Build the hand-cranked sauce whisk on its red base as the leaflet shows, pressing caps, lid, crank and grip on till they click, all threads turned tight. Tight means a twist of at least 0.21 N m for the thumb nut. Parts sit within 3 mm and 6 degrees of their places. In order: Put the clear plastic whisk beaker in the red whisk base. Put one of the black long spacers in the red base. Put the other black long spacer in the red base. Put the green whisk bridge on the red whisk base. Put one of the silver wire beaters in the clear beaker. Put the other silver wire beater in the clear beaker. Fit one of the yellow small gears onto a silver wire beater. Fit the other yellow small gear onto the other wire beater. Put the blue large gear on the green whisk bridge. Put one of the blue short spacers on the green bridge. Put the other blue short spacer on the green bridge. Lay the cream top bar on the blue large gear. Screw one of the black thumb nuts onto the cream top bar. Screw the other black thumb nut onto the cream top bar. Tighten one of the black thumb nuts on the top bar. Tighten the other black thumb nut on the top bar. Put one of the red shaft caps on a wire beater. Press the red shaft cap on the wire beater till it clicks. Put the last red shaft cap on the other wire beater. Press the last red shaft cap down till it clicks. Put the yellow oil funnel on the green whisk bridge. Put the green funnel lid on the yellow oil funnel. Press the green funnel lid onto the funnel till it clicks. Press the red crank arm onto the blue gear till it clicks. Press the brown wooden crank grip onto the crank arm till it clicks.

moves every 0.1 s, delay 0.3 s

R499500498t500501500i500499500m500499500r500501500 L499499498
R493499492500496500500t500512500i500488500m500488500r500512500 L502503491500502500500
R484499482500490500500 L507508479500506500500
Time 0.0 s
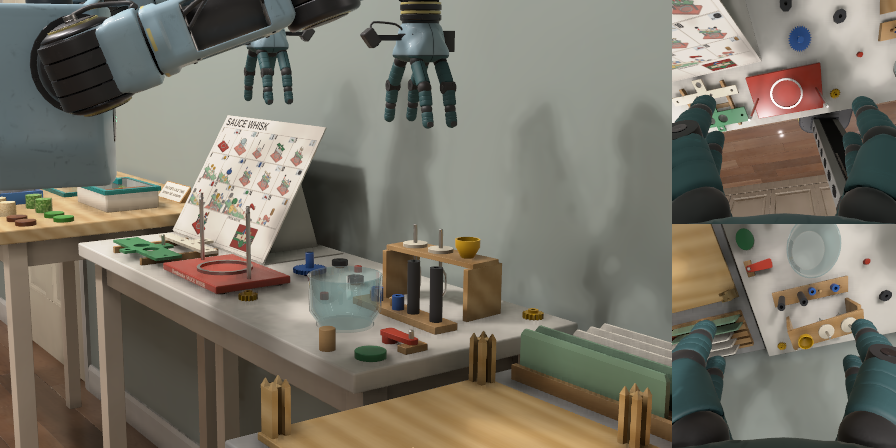C510 R528520615500600500464500593112t519434631i519566631m481566631r481434631e490477549 L466518709500600500536500407112t519566631i519434631m481434631r481566631e390476710

R471499467500481500500t500511500i500489500m500489500r500511500 L513516463500512500500
R459500453500472500500t500510499i500490499m500490499r500510499 L519523447500517500500
R451500444500467501500t500511500i500490500m500490500r500510500 L522528437500520499500e531494491
R447500440500464501500t500511500i500489500m500489500r500511500 L524531432500522499500e537493487
R450500444500466501500t500512500i500489500m500489500r500511500 L524532431500522499500
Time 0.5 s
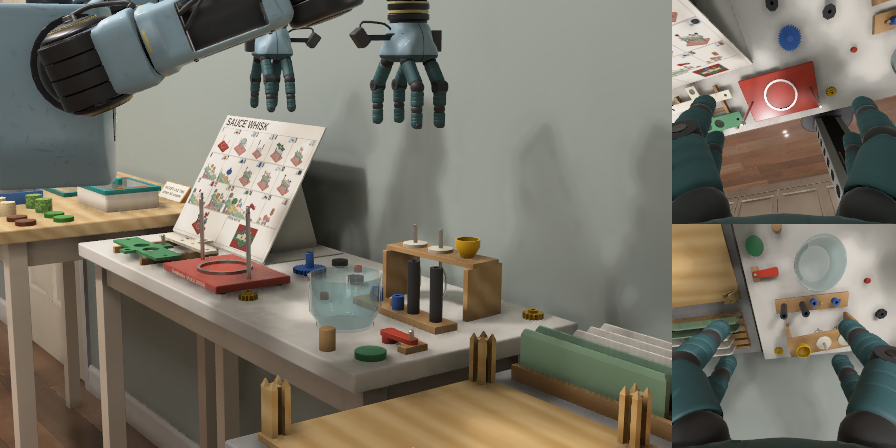C510 R519520606501600500446501584087t519449631i519552632m481552632r481448632e491476535 L470523699500600500525500403112t519566631i519434631m481434631r481566631e395475709

R455500451499470501500t500512500i500489500m500489500r500511500 L525533431499523500500
R467504465499478502500t500512500i500489500m500489500r500511500 L525533432499522500500
R480511479499486502500t500512500i500489500m500489500r500511500 L525533432499522499500e550503472
R490513490t500510500i500488500m500488500r500512500 L525533432499522499500e550505467
Rt500505500i500489500m500489500r500511500 L525533432499523499500
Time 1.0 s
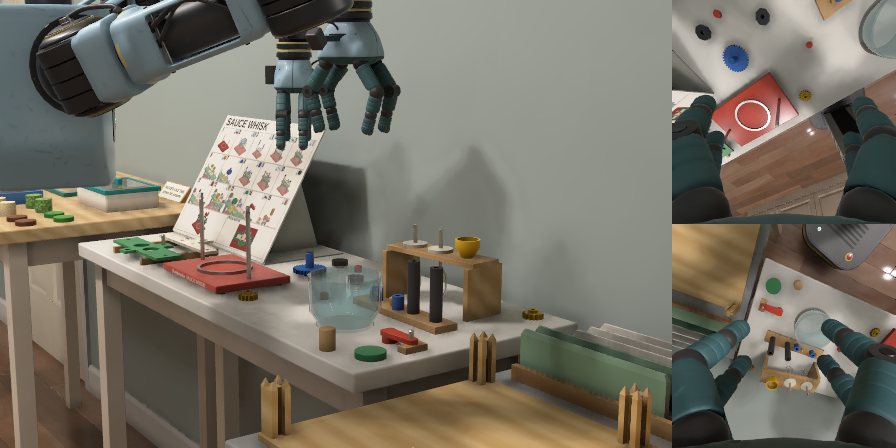C510 R499521583501600501413501550053t519467631i519537631m481537631r481463631e486480508 L482537669499600501491501400112t519566631i519434631m481434631r481566631e413473702

Rt500504500i500494500m500494500r500506500 L525533432499523499500
Ri500497499m500497499r500503499 L525532432499523499500
Rt500507498i500491497m500491497r500509497 L523531435499521499500
Rt500501500i500498500m500498500r500502500 L521527441499519499500
Rt500499500 L516526455499515498500
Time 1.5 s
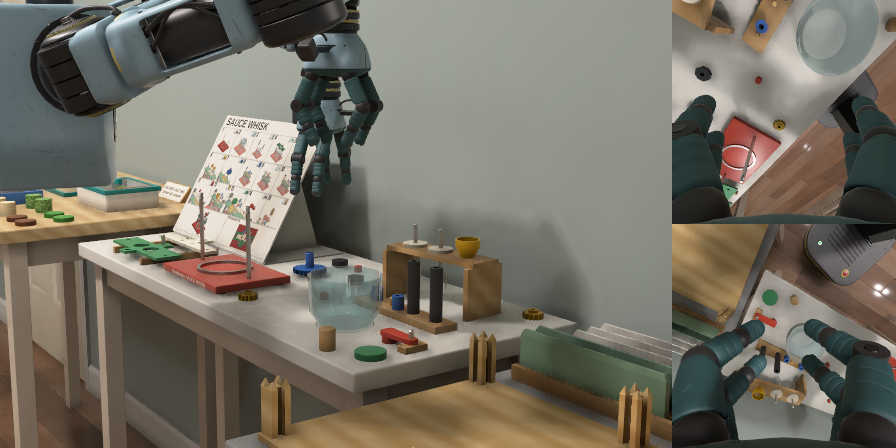C510 R497524580500600500411500545031t519477631i519524631m481524631r481476631e485481506 L494552639499600501458500409112t519566631i519434631m481434631r481566631e436478685

L509524472499509498500
L504519487499505498500
hold
hold
L499500501
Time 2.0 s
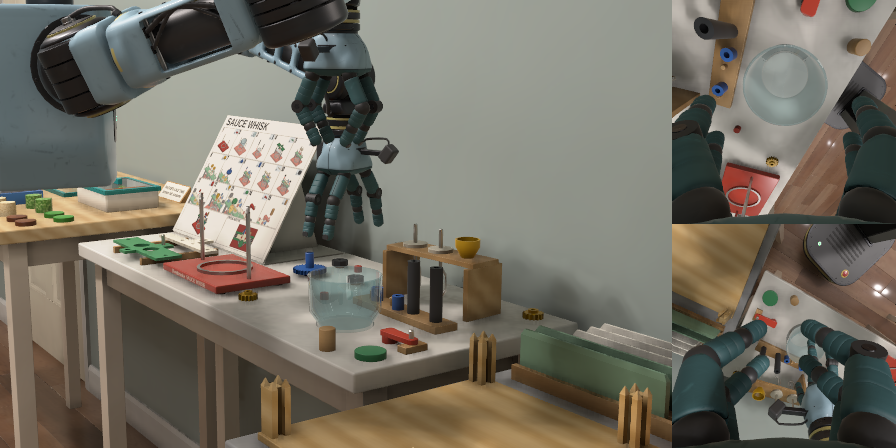C510 R497524580500600500411500545028t519478631i519522631m481522631r481478631e485481506 L500564621500600501440500420112t519566631i519434631m481434631r481566631e446487671

hold
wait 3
R498499501 L498499501
R497499501 L497499501
hold
L498499501
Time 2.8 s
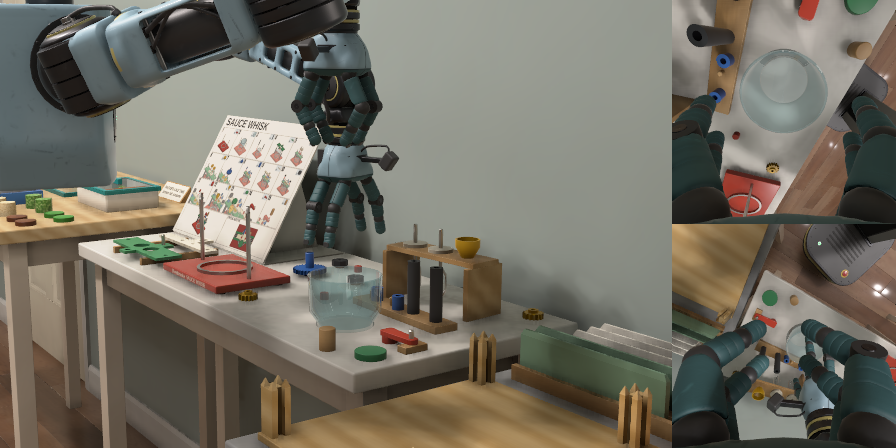C510 R497524580500600500411500545028t519478631i519522631m481522631r481478631e485481506 L501564621500600500440500420112t519566631i519434631m481434631r481566631e446487671

hold
hold
L499512501e502504497
L499525501
L499536501500499501500
L499538501
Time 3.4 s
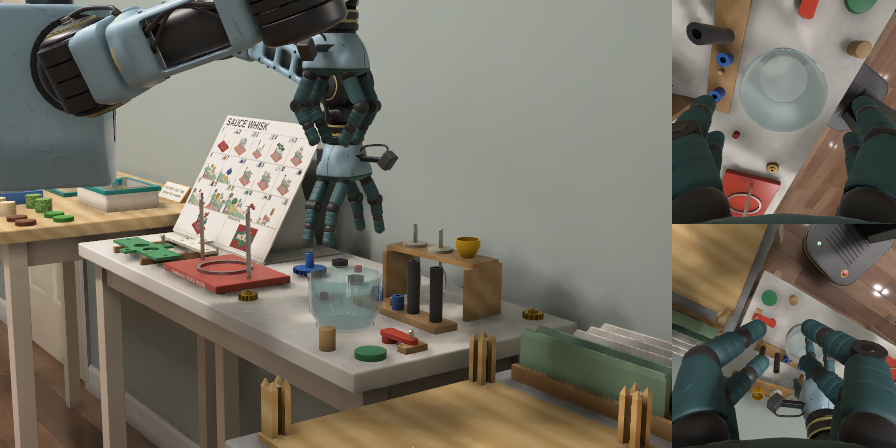C510 R497524580500600500411500545028t519478631i519522631m481522631r481478631e485481506 L500565621500600500440500420112t519566631i519434631m481434631r481566631e446487671

L498534502
L498526501t500495500i500505500m500505500r500495500
L498515501
Lt500495500i500505500m500505500r500495500
Lt500501500m500500499r500495500
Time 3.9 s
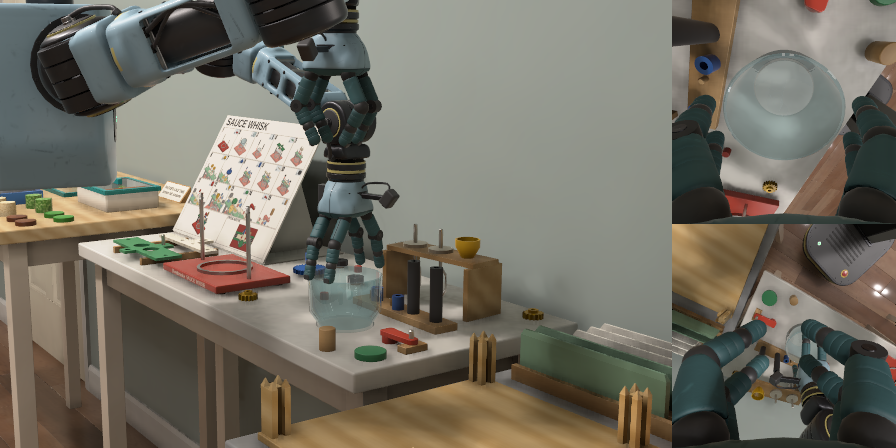C510 R497524580500600500411500545028t519478631i519522631m481522631r481478631e485481506 L500580621499600500440500420112t519565631i519435631m481435631r481565631e448495669

Lt500498501m500502501r500498501
Lt500489503i500515504m500516504r500486504
Lt500479503i500530504m500531504r500472504
Lt500473503i500540502m500540502r500461502
R499501500
R502508493 L499496501
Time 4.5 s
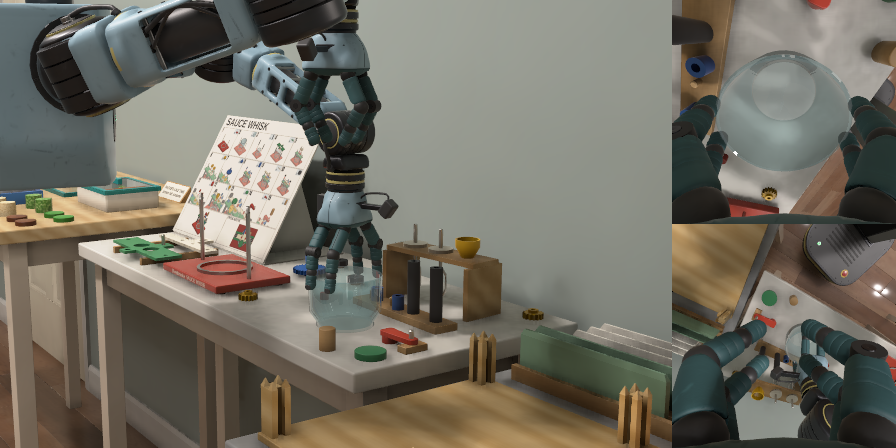C510 R497524580500600500411500545028t519478631i519522631m481522631r481478631e485481506 L500582621499600500440500420105t519561631i519440631m481439631r481560632e448496668

R506517483500501500500 L498490501m500539502
R511529470500502500500 L496476501500502500500
R514539460 L492462502500505500500
R516545453499502499500 L479453508500515500500
R517547451499503499500 L466449514500524500500
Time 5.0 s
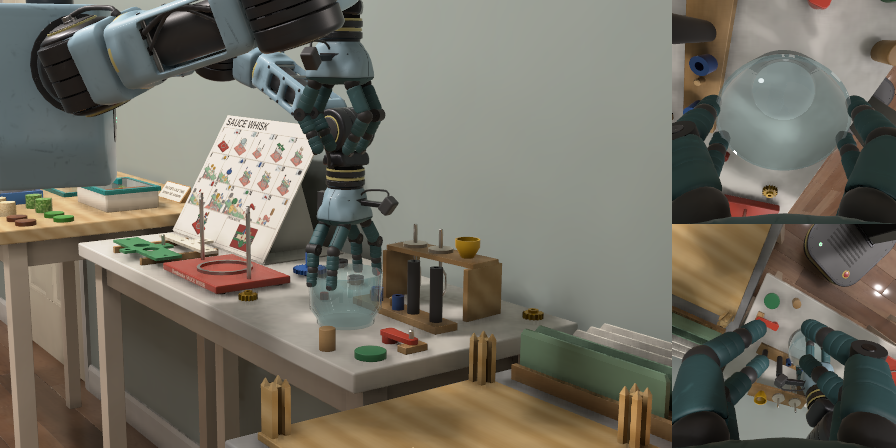C510 R499529575499600501411499546028t519478631i519522631m481522631r481478631e483485501 L500579622499600500440500420103t519560631i519440632m481440632r481559632e448494669

R517548451499503499500 L454446521500533500500e471465538
R517548452499503500500 L449444523500536500500e464466540
R516545455499503499500 L447443524500538501500e460471539
R514540460 L447444522500538501500e458477536
R510535472 L451448521501535502500
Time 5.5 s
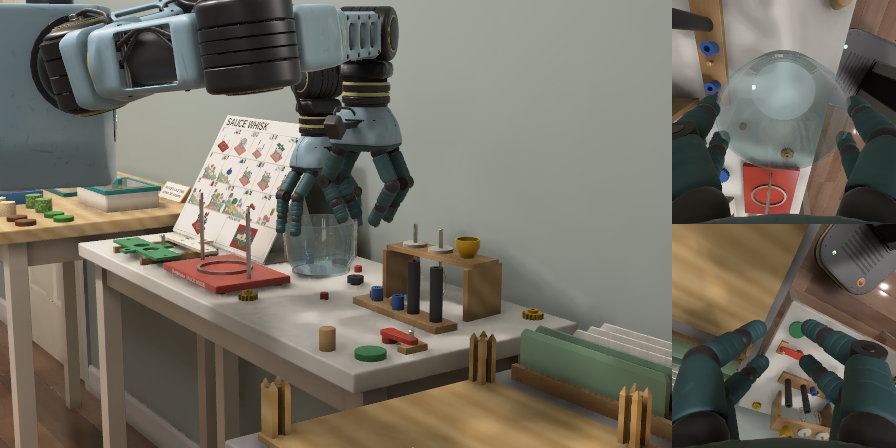C510 R508551554499600500413499549028t519478631i519522631m481522631r481478631e473496486 L486557628501600500415501447103t519559631i519440632m481440632r481559632e437479683

R505529483500501499500 L457455519501531502500
R502518493 L468471515501523502500
L479488510500515501500
L489503505
L495511502500503501500
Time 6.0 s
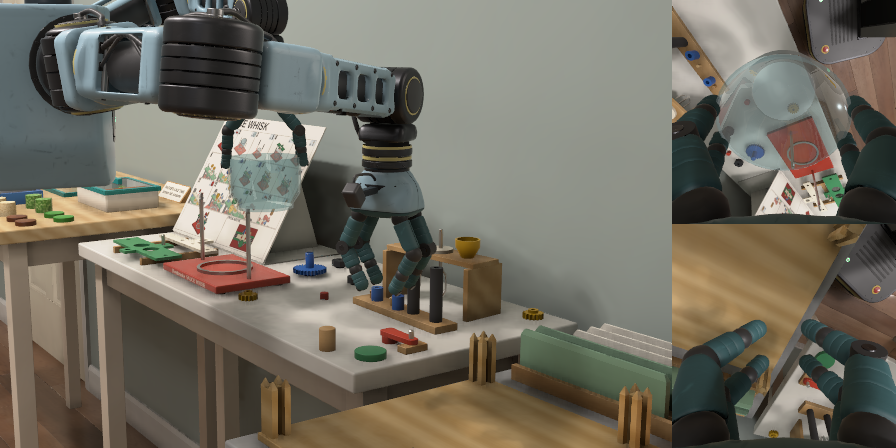C510 R512566542500600500414500551028t519478631i519522631m481522631r481478631e467500481 L466535636501600500400501495103t519559631i519440632m481440632r481559632e420472697

R499499501 L498510500
L498506500
hold
hold
hold
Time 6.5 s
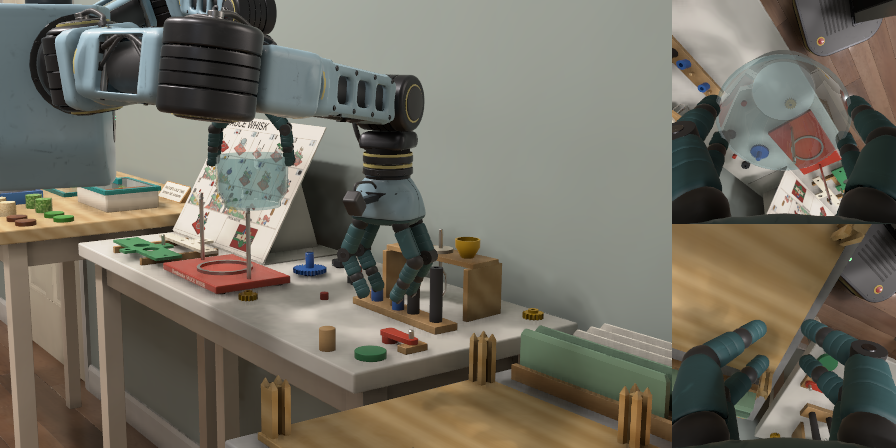C510 R512566542500600500414500552028t519478631i519522631m481522631r481478631e467500481 L464538637500600500400500501103t519559631i519440632m481440632r481559632e419474699

B500500501
B504504509
B511510523
B518518539
B524525553
B528530563
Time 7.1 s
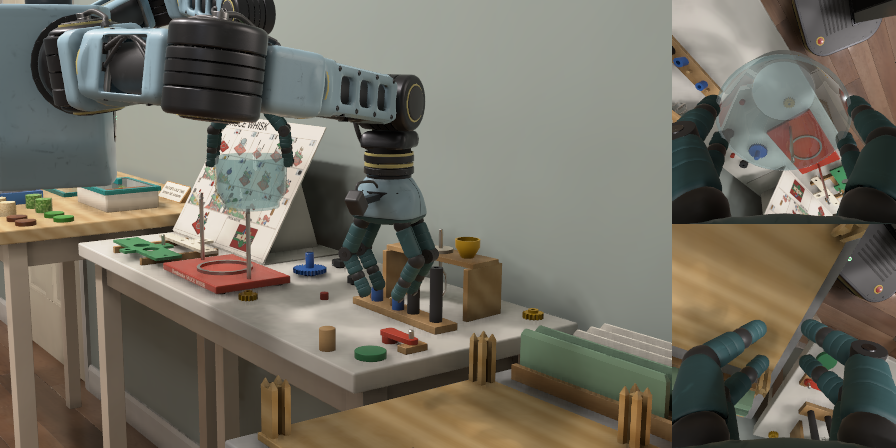C510 R514566547500600501413500549028t519478631i519522631m481522631r481478631e471500486 L463538640500600501400500498103t519559631i519440632m481440632r481559632e417474702

B531532569
B531533570
R498499497500500500500 B529531566
R498499498 B525527558
B520521547
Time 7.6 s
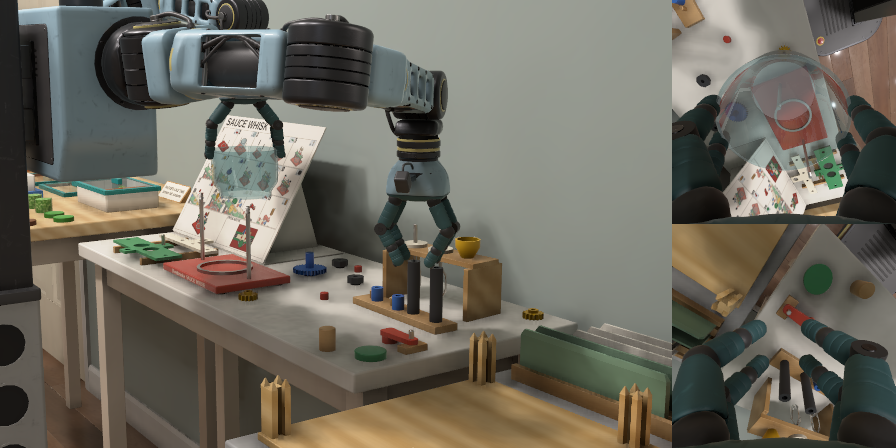C510 R527566598500600500404500528028t519478631i519522631m481522631r481478631e499500527 L456538678500600500403500476103t519559631i519440632m481440632r481559632e396474725

B514514532
B507507515
hold
hold
hold
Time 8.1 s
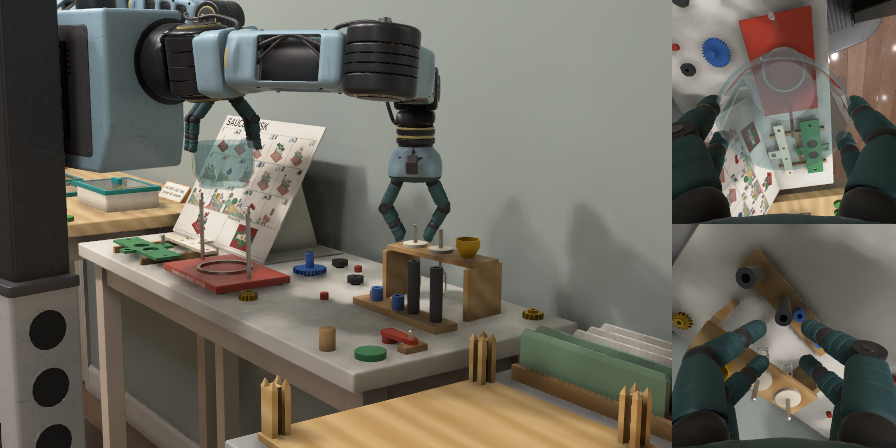C510 R528566632500600500401500513028t519478631i519522631m481522631r481478631e511500555 L445538700500600499408500462103t519559631i519440632m481440632r481559632e381474737

hold
hold
hold
Lt499475503i501540502m501539502r501464502
hold
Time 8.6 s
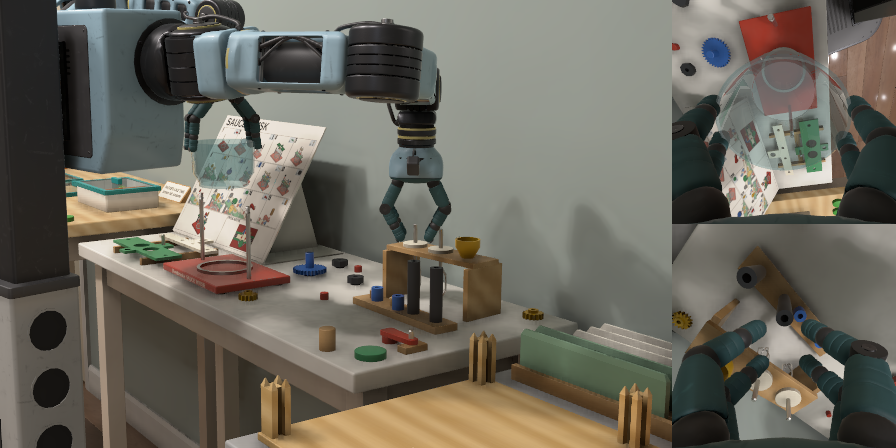C510 R528566631500600500401500513028t519478631i519522631m481522631r481478631e511500557 L446538699500600500408500462103t519559631i519440632m481440632r481559632e380474738

hold
Li501539502m501539502r501464502
Li501539502m501539502r501464502
Li501539502m501539502r501464502
L498510500i501539502m501539502r501464502
L498523499i501539502m501539502r501464502
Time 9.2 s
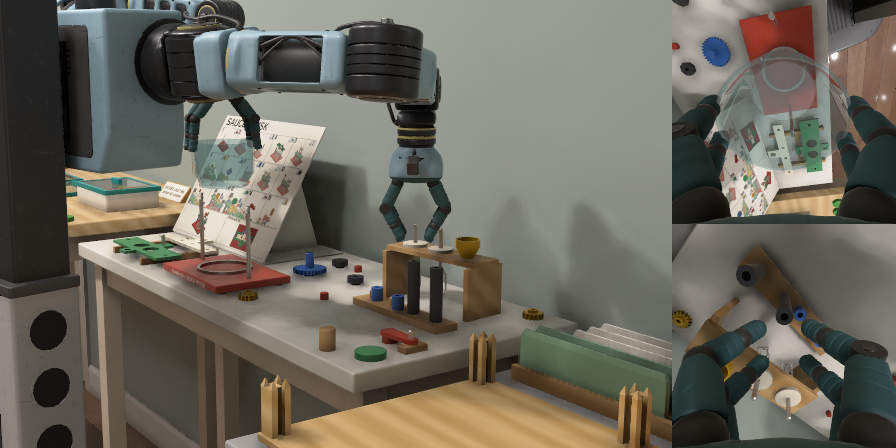C510 R528566631500600500401500513028t519478631i519522631m481522631r481478631e511500557 L446538699500600500408500462103t519559632i519440632m481440632r481559632e380474738

L498542500i501539502m501539502r501464502
L499556500i501539502m501539502r501464502
L499564500i501539502m501539502r501464502e515523504
L498564499i501539502m501539502r501464502
L498552499i501539502m501539502r501464502
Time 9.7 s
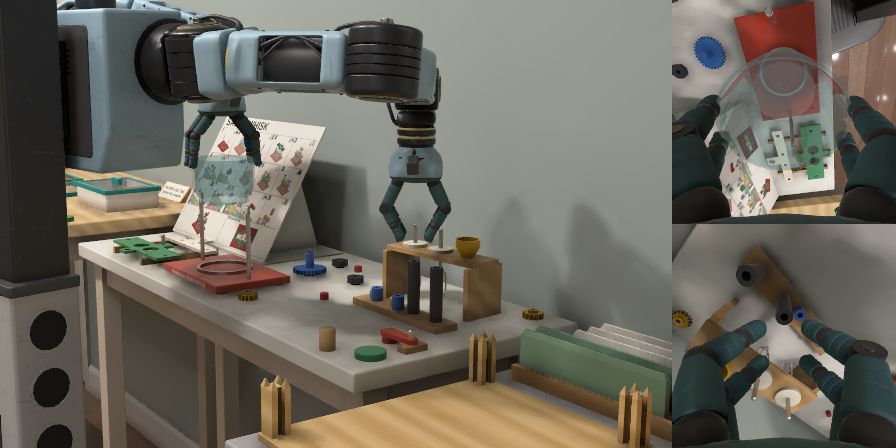C510 R528566631500600500401500513028t519478631i519522631m481522631r481478631e511500557 L446551699499600500408500461103t519559632i519440632m481440632r481559632e383479739

L498538499i501539502m501539502r501464502
L498521500i501539502m501539502r501464502
L498509500i501539502m501539502r501464502
Li501539502m501539502r501464502
Li501539502m501539502r501464502
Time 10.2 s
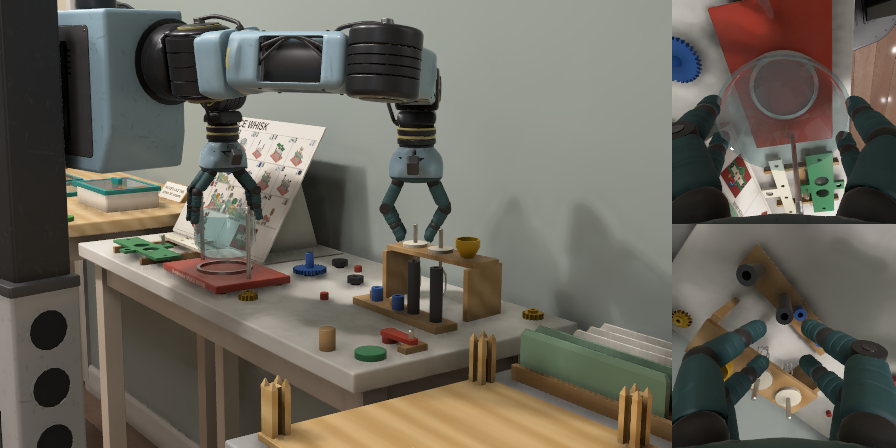C510 R528566631500600500401500513028t519478631i519522631m481522631r481478631e511500557 L445573699499600500408499462103t519559632i519440632m481440632r481559632e388488740

Li501539502m501539502r501464502
Li501539502m501539502r501464502
L498502500i501539502m501540502r501464502
L498506501i501540502m501540502r501464502
L498508501i501540502m501540502r501464502
L498508501i501540502m501539502r501464502
L499507500i501539502m501539502r501464502
L499506500i501540502m501540502r501464502
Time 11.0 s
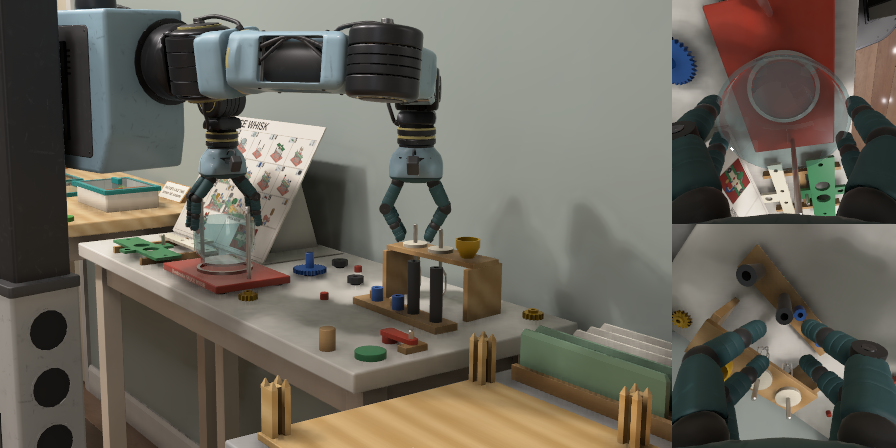C510 R528566631500600500401500513028t519478631i519522631m481522631r481478631e511500557 L445575699500600500408500462103t519560631i519440632m481440632r481559632e389489740

L499504500i501540502m501540502r501465502
Li501540502m501540502r501465502
Li501540502m501540502r501464502
Li501540502m501540502r501464502
Li501540502m501540502r501465502
